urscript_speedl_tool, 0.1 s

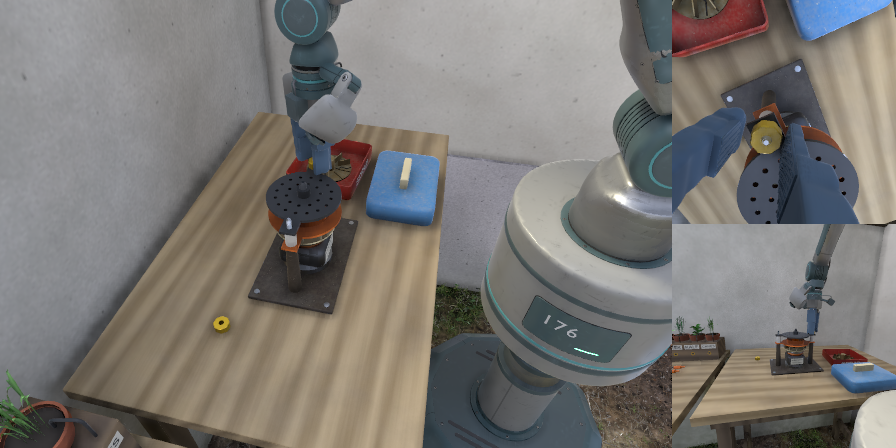R -26 451 617, 4 100 -6, 60 -7 -80, 34. Base. Camera 620, 0 69 72, 100 0 0

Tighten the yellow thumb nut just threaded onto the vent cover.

speedl(in_tool([0.039, -0.004, -0.002, -0.03, 0.17, -2.23]), a=5)
rq_move(159)
set_base([0.000, 0.000, 0.00])
